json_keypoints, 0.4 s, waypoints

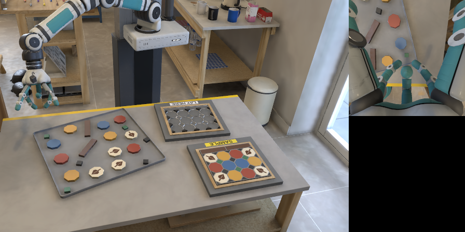R 506 -645 177, 40 -6 -92, -82 -47 -33, 90, tips 0 -119 127, 111 -36 130, 12 17 147, 12 -17 93, -20 -7 147. Base. Camera 1755 -686 969, -72 38 -58, 43 90 6
{"arm": {"points": [458.2, -638.2, 286.6, 551.4, -619.8, 194.8, 460.6, -671.2, 158.7], "thumb": [0.0, -118.7, 127.1], "index": [111.3, -35.8, 129.5], "middle": [11.9, 16.5, 146.8], "ring": [12.0, -16.7, 93.3], "little": [-19.9, -6.5, 146.5]}, "base": [0.0, 0.0, 0.000]}

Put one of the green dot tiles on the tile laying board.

{"arm": {"points": [458.0, -638.6, 186.2, 551.2, -620.3, 94.4, 460.4, -671.5, 58.3], "thumb": [0.0, -118.4, 127.3], "index": [111.6, -35.9, 129.2], "middle": [11.6, 16.5, 146.4], "ring": [11.8, -16.7, 93.3], "little": [-19.6, -6.3, 146.4]}}
